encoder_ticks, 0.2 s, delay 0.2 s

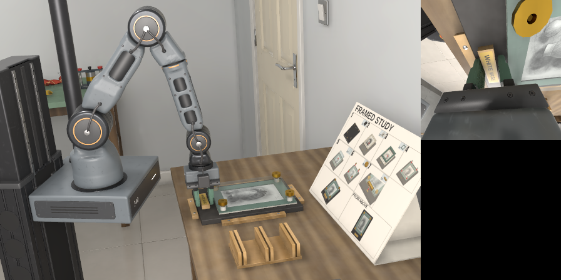R joints -14 29 138 1 12 83, 342 71 28, 0 0 -100, 94 34 0, 28. Torso joints 539. Base. Camera 679 -1324 711, -20 92 -33, 98 19 -8
1889,2383,3623,2058,2186,2995,28,539,0,0,2048

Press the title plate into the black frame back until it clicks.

1891,2340,3631,2060,2220,2991,28,539,0,0,2048
